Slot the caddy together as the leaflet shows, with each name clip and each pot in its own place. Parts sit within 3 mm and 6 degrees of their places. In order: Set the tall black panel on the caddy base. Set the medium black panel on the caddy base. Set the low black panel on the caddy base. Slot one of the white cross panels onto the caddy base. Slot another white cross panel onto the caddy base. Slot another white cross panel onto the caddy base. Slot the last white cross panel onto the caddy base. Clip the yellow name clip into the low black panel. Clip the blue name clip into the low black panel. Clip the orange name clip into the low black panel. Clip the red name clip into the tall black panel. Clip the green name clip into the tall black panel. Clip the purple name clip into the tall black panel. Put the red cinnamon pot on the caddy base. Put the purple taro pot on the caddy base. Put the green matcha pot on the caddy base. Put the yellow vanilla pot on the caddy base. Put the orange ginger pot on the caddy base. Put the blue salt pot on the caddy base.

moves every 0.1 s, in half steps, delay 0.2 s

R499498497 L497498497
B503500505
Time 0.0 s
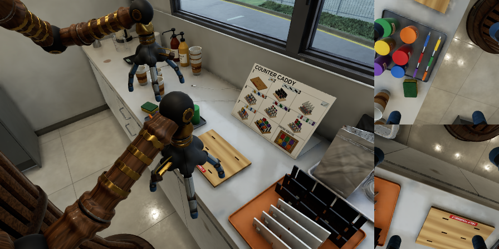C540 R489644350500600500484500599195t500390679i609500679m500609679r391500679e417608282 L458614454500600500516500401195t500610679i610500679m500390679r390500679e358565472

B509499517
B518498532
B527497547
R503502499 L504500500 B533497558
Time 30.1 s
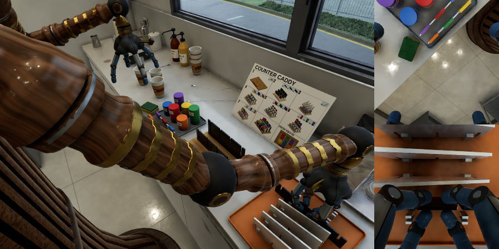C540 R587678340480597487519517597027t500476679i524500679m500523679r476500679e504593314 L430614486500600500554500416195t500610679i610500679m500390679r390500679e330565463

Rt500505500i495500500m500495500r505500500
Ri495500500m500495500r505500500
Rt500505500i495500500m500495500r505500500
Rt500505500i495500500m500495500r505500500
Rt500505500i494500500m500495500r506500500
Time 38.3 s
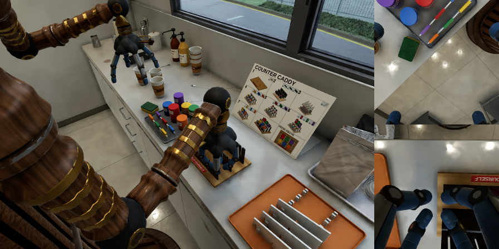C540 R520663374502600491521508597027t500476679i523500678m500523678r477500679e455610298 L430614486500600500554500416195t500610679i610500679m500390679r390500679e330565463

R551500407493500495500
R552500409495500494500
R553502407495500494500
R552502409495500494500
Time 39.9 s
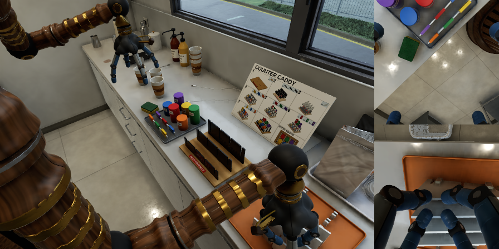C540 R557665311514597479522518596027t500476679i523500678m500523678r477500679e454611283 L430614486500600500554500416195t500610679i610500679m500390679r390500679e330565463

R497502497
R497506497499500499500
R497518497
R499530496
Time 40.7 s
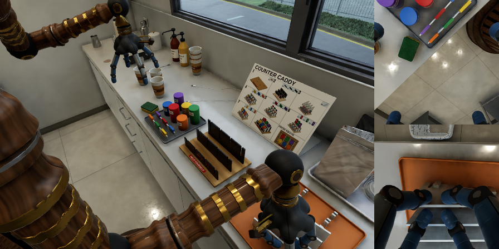C540 R557671311514596478522519596027t500476679i523500678m500523678r477500679e453610282 L430614486500600500554500416195t500610679i610500679m500390679r390500679e330565463

hold
R499498499
Rt500504500i498500501m500498501r503500500
Rt500506500i496500501m500496501r505500500
Rt500506500i495500500m500495500r506500500
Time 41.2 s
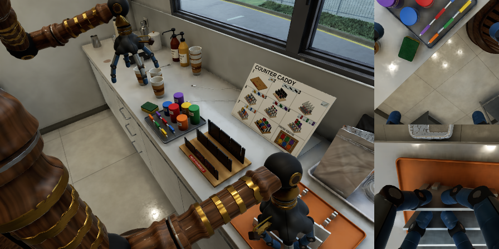C540 R557673311515596478522519596027t500476679i523500678m500523678r477500679e453610282 L430614486500600500554500416195t500610679i610500679m500390679r390500679e330565463

Rt500506499i494500499m500494499r506500499
Rt500506499i494500499m500494499r506500499
Rt500506500i495500500m500495500r506500500
Rt500499500i495500500m500495500r501500500
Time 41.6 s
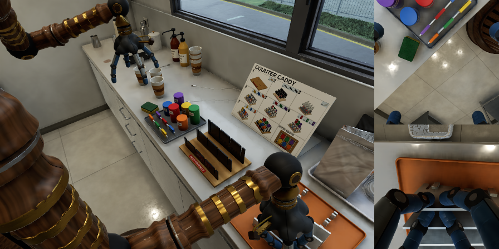C540 R557673311515596478522519596014t500484679i518500679m500518679r483500679e453610282 L430614486500600500554500416195t500610679i610500679m500390679r390500679e330565463

Ri495500500m500500499
Rt500508495i491500494m501490494r511499493
Rt500516492i483501489m501482489r521499488
R500496497t500520489i475501482m501474483r528499482
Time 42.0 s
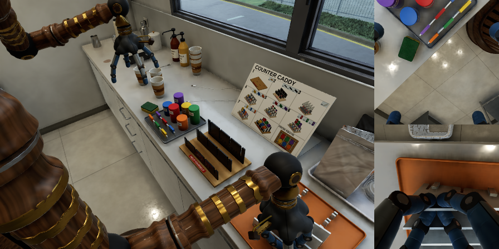C540 R557673311515596478522519596012t500484679i514499680m499515680r484501680e453610282 L430614486500600500554500416195t500610679i610500679m500390679r390500679e330565463

R500482497i477501484
R499462499
R497438506r525497484
R492422515500494500500i478501485m502475484
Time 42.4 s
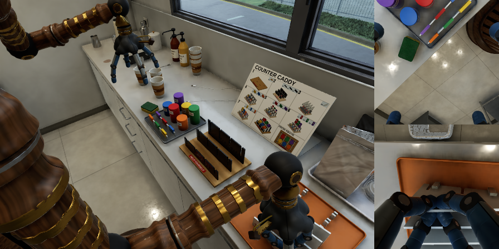C540 R557671311515596478522519596005t500489678i511499677m498513678r487502678e453610282 L430614486500600500554500416195t500610679i610500679m500390679r390500679e330565463

R483426540500484500500
R473438565500476500500
R467450582499472501500
R465462589499470501500
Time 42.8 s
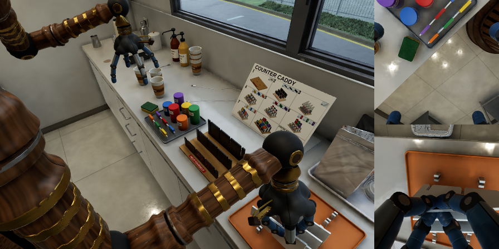C540 R555656316516596479517518597005t500489678i511499677m499513678r487502678e453611283 L430614486500600500554500416195t500610679i610500679m500390679r390500679e330565463

R466472593501468501500i479502486m503476484r525496484
R465476595501466501500
R463480593500466500500
R462484595500466500500
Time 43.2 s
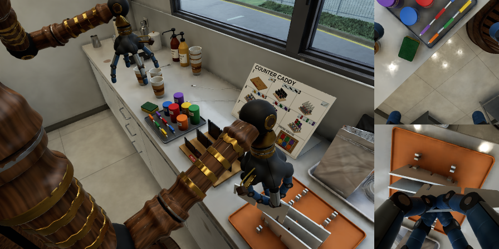C540 R548647336521596483494518598005t500489678i511499677m499513678r487502678e454611287 L430614486500600500554500416195t500610679i610500679m500390679r390500679e330565463

R462488595501468501500
R463490593501468501500i479503486r525495483
R465490595501466501500
R463492596501466501500
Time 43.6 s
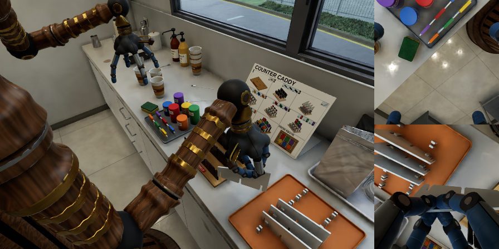C540 R540644358524596488469519593005t500489678i511499677m499513678r488502678e455610294 L430614486500600500554500416195t500610679i610500679m500390679r390500679e330565463

R462494595501466501500
R462494595500466500500
R462494595501466499500
R463496596503466500500i480504486m504475483e496490552
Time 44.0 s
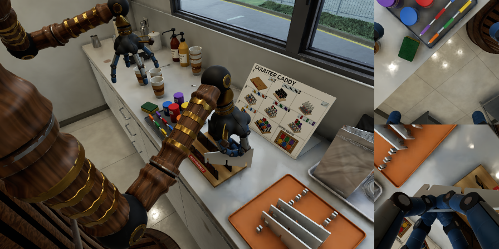C540 R532642380526596495446519582005t500489678i511499677m499513678r488502678e456610304 L430614486500600500554500416195t500610679i610500679m500390679r390500679e330565463

R463498593501466501500
R462498595503466500500
R463498593503466500500
R465498595503466500500
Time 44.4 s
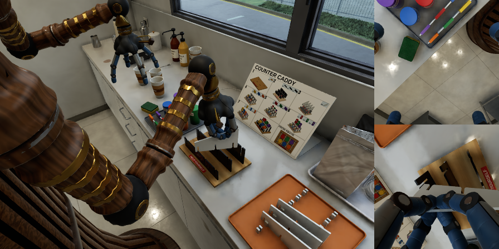C540 R523642402526597501427519565005t500489678i511499677m499513678r488502678e456607315 L430614486500600500554500416195t500610679i610500679m500390679r390500679e330565463

R465498595503466500500i480505487r525494483
R465500592503468500500
R467502585500470500500e498478557
R471500575500472500500e496478552
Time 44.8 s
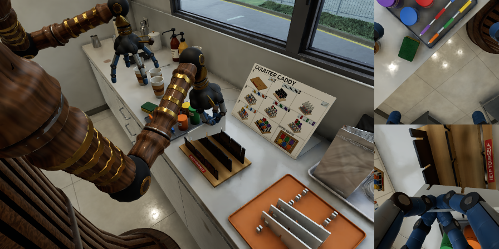C540 R515642424525596508412519544005t500489678i511499677m499513678r488502678e456604327 L430614486500600500554500416195t500610679i610500679m500390679r390500679e330565463

R478500556503480500500
R486500535503486500500
R494498514
hold
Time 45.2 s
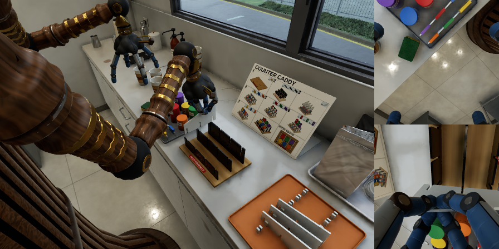C540 R509643442523597512405519525005t500489678i511499677m499513678r488502678e456599338 L430614486500600500554500416195t500610679i610500679m500390679r390500679e330565463

Rt500517489i481506488m505475483r525493483
hold
hold
hold
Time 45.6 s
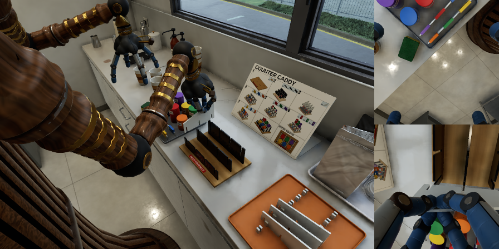C540 R508643444522596514404519523005t500489678i512499677m499513678r488502678e456599339 L430614486500600500554500416195t500610679i610500679m500390679r390500679e330565463

R499500496503504503500
R497504494506506503500
R499510496504504502500
R499516496
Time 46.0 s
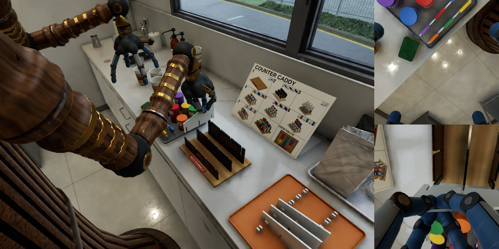C540 R508643444522597514405518524005t500489678i512499677m499513678r488502678e456599338 L430614486500600500554500416195t500610679i610500679m500390679r390500679e330565463

R500524497
R499534499i481507488r525492483
R499544499
R499550496
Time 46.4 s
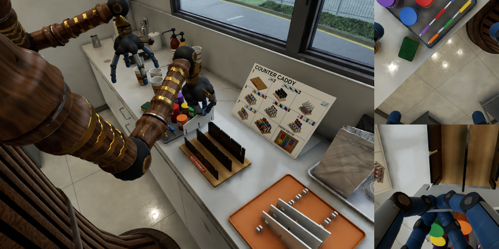C540 R508647444521596516405517526005t500489678i512499677m499513678r488502678e456600337 L430614486500600500554500416195t500610679i610500679m500390679r390500679e330565463

R499552496
R499554496
R499550496
R499542496
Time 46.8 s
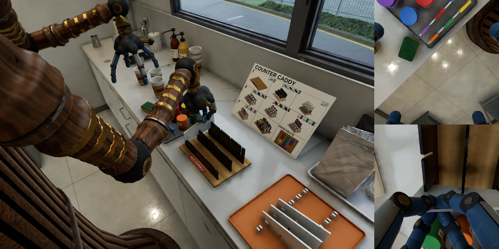C540 R508659444521597515405517526005t500489678i512499677m499513678r488502678e456600335 L430614486500600500554500416195t500610679i610500679m500390679r390500679e330565463

R500532497
R500524497i482508488m506475482r526491482
R499510499
R499502496
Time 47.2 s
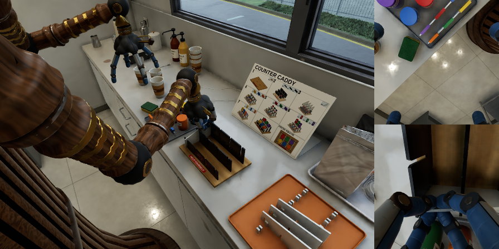C540 R508670444521597515405517526005t500489678i512499677m499513678r488502678e456601335 L430614486500600500554500416195t500610679i610500679m500390679r390500679e330565463

Rt501518489i483509489m506475483r525491483
hold
Rt501514492i487504493m504481488r520493488
R500500497t500505497i495502497m502493496r507497496
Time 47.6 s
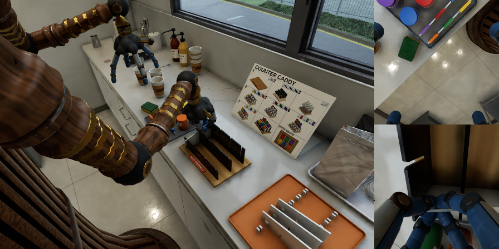C540 R507670444521596516405517526004t500489678i512499677m499513677r488502678e456601334 L430614486500600500554500416195t500610679i610500679m500390679r390500679e330565463

R500498497t500499500i501500500m500501500r499500500
Rt500499500i501500500m500501500r499500500
R500498497t500498500i502500500m501501500r499499500
R500496497t500498499i502501499m501502499r498499499
R500492497t500494499i506501499m501505499r494499499
R499480499t500492500i509501501m501508500r492498500
R500466492500502500500t500493501m501507501r493498501
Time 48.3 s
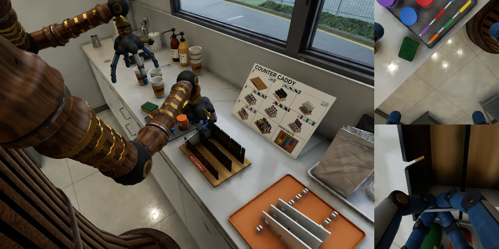C540 R508670444521596516405517526011t500485678i514499678m499516678r485503679e456601334 L430614486500600500554500416195t500610679i610500679m500390679r390500679e330565463

R511456471500510500500t500497501i504500501m501503501r496498501e493502493
R522456444499518501500i501500501m500500501r499499501
R532466422499526501500
R541480405500532500500
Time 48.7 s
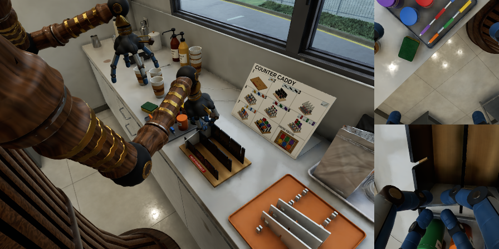C540 R509664441522596515406517529025t500478678i522500678m500523678r478501679e456601333 L430614486500600500554500416195t500610679i610500679m500390679r390500679e330565463

R544488400500534500500
R544494400497534500500
R544498400497534500500
R542500401497534500500
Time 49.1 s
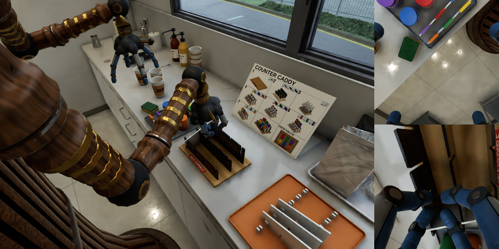C540 R517658423524596510415516549025t500478679i523500679m500522679r477500679e456605322 L430614486500600500554500416195t500610679i610500679m500390679r390500679e330565463

R542502401499534501500
R544502400499534501500
R544504400497534500500
R544504400497534500500
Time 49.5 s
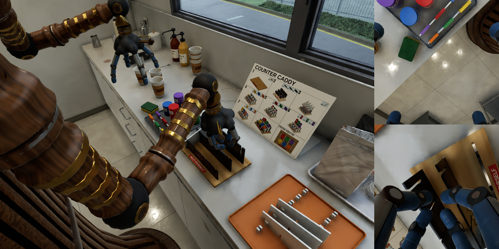C540 R528658398525597502432516572024t500478679i523500679m500522679r477500679e456609308 L430614486500600500554500416195t500610679i610500679m500390679r390500679e330565463

R542506401499534501500
R542506401499534501500
R544508400499534499500
R542508401499534499500
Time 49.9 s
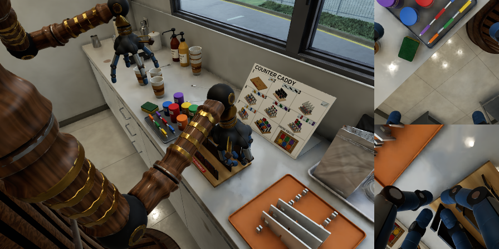C540 R537659379525597496450516585024t500478679i523500679m500522679r477500679e456610301 L430614486500600500554500416195t500610679i610500679m500390679r390500679e330565463

R542508401497534500500
R542508401497534500500
R544508403500534500500
R544508403500534500500
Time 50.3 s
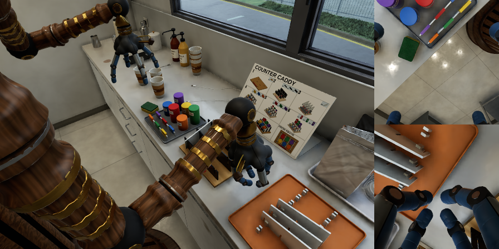C540 R547661358522597489474517595024t500478679i523500679m500522679r477500679e456610295 L430614486500600500554500416195t500610679i610500679m500390679r390500679e330565463

R542510401497534500500
R541510403497532500500
R539510410499530499500
R535508419499528499500
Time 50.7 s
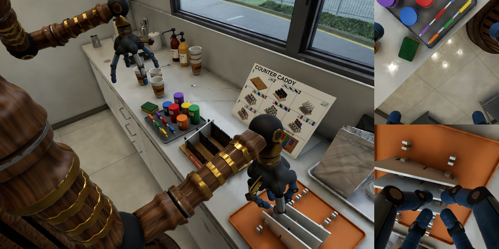C540 R558664333518597482503518598024t500478679i523500679m500522679r477500679e457610293 L430614486500600500554500416195t500610679i610500679m500390679r390500679e330565463

R525506439500520500500
R517504460500514500500
R508502479
R502500493
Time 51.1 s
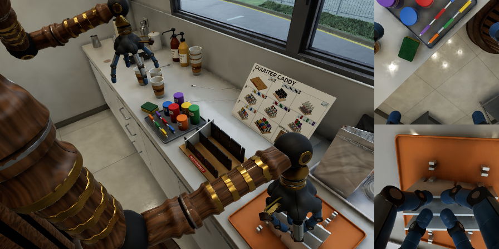C540 R564665319514597480520518596024t500478679i523500679m500522679r477500679e459610294 L430614486500600500554500416195t500610679i610500679m500390679r390500679e330565463

R499498499499500499500
hold
R500500497
hold
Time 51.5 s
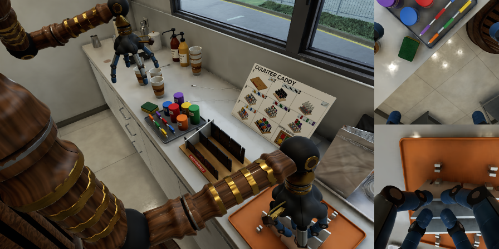C540 R565665317514597479523518596024t500478679i523500679m500522679r477500679e459610294 L430614486500600500554500416195t500610679i610500679m500390679r390500679e330565463

R499504496
R499518496499500499500
R500532497
R500532497
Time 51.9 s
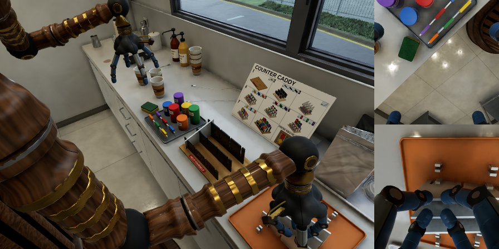C540 R565666317514597478523518596024t500478679i523500679m500522679r477500679e459610294 L430614486500600500554500416195t500610679i610500679m500390679r390500679e330565463

R500522497
R497510497
R497504497
hold
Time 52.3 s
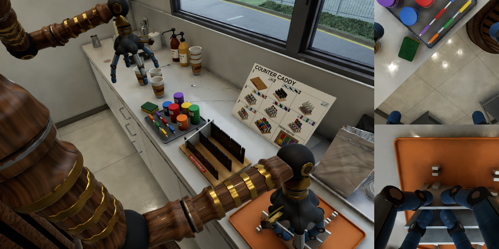C540 R566672316514596478523519595024t500478679i523500679m500522679r477500679e459610294 L430614486500600500554500416195t500610679i610500679m500390679r390500679e330565463

hold
Rt500502500i497500500m500497500r503500500
Rt500505500i494500500m500495500r506500500
Rm500495500
Rt500505500i494500499m500495500r506500499
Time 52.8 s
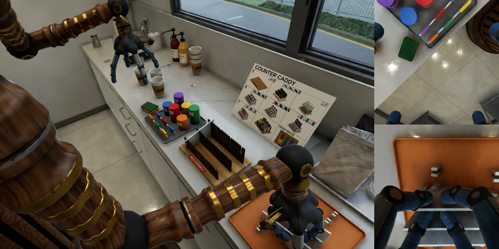C540 R565673316514596478523519596022t500479679i521500679m500521679r479500679e459610293 L430614486500600500554500416195t500610679i610500679m500390679r390500679e330565463

Rt500505500i494500499m500495500r506500499
Rt500505500i494500500m500494500r506500500
Rt500501499i499501499m500498499r501500499
Rt500506496i491501494m501489494r510499494
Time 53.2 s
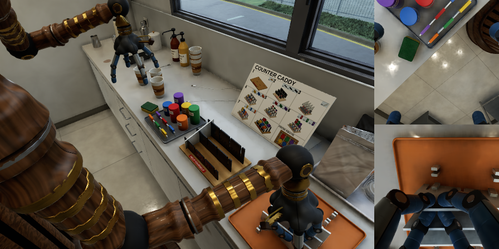C540 R565673316514596478523519596012t500484679i516499679m500516679r484500679e459610293 L430614486500600500554500416195t500610679i610500679m500390679r390500679e330565463

R500500497t500513492i481501488m501480487r520499487
Rt500517489i475501483m501474482r526499482
R500496497i477502485m502476484r524498484
R499480499
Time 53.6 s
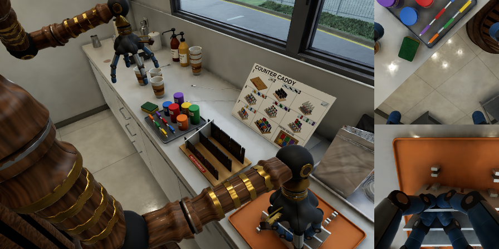C540 R566673316514596478523519596007t500486678i513499678m499513678r487501678e459610293 L430614486500600500554500416195t500610679i610500679m500390679r390500679e330565463

R499460499t500515491
R497438503500496500500i479503486r523497485
R492424512500492500500
R481424539500484500500
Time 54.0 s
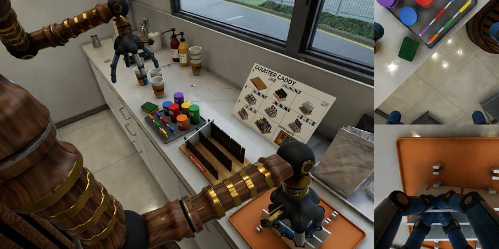C540 R566668317515596478523519596005t500488677i511498677m499513678r488502677e459610293 L430614486500600500554500416195t500610679i610500679m500390679r390500679e330565463

R470432565501474501500
R464448579501468501500
R461462585499464501500r523496485
R460472586499464501500
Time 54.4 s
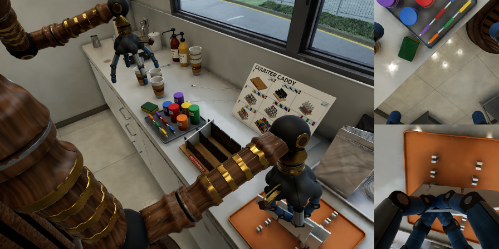C540 R562652325518596480511518598005t500488677i511498677m499512678r488502678e459610294 L430614486500600500554500416195t500610679i610500679m500390679r390500679e330565463

R459476589500464500500
R461482588501464501500
R461486588501464501500i479504486m503477484r523495484
R461488588501464501500
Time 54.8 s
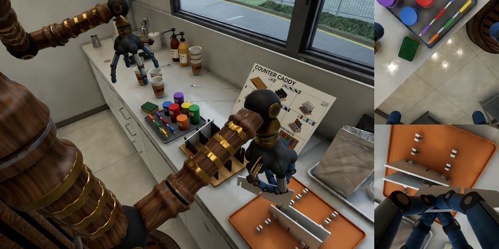C540 R553645345523596485484519597005t500488677i511498677m499512678r488502678e458610296 L430614486500600500554500416195t500610679i610500679m500390679r390500679e330565463

R460490586501464501500
R460492586500464500500e496498531
R461492585500464500500i479505486r523494484
R456494594501460501500
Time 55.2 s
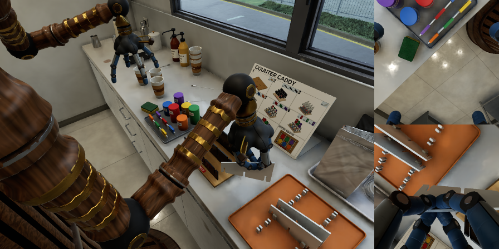C540 R543643367526596492455519587005t500487677i511498677m499512678r488501677e457610302 L430614486500600500554500416195t500610679i610500679m500390679r390500679e330565463

R458494590503462500500
R461496585503464500500
R460498583500464500500
R461498585500464500500i479506486r523493484
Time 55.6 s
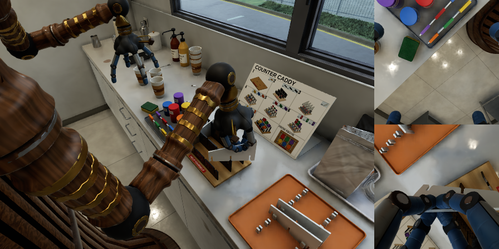C540 R535642385527596499435519573005t500487677i511498677m499512678r488501677e457609308 L430614486500600500554500416195t500610679i610500679m500390679r390500679e330565463

R461500585503464500500
R462500586503464500500
R461500585501464501500e495486548
R463500581501466501500
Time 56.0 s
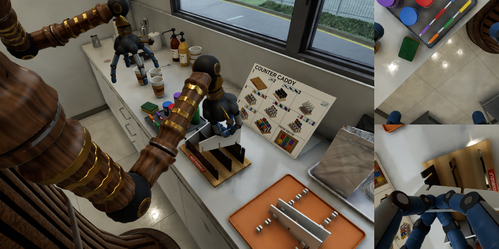C540 R526642407526596507415519550005t500487677i511499677m499512678r488501677e457606318 L430614486500600500554500416195t500610679i610500679m500390679r390500679e330565463

R466500572503470500500
R475500553501478499500t499515490m504477484r523492484
R482500533501484499500
R492498515
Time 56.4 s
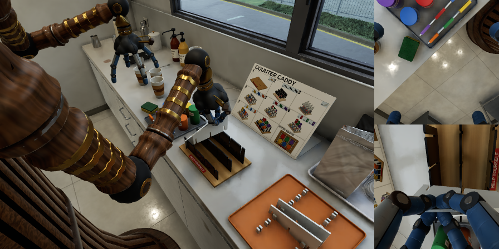C540 R519643424523596512406519530005t500487677i511499677m499512678r488501677e457604326 L430614486500600500554500416195t500610679i610500679m500390679r390500679e330565463

hold
R500498494501500501500
Rt499515490i480507486r523491484
R500502497
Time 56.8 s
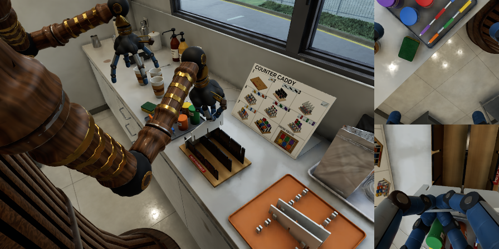C540 R516643429523596514405519523005t500487677i511498677m499512678r488501677e457603328 L430614486500600500554500416195t500610679i610500679m500390679r390500679e330565463

R500512497500502503500
R503522497
R503530497
R500536497501500501500
